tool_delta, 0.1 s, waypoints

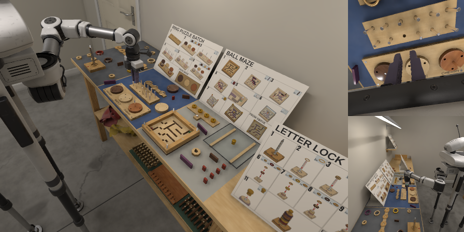R -180 598 965, 0 100 0, 63 0 -78, 16. Base. Camera 696, 3 66 75, 100 -4 0

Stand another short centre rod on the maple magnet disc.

R512481508501500500500 B500500500
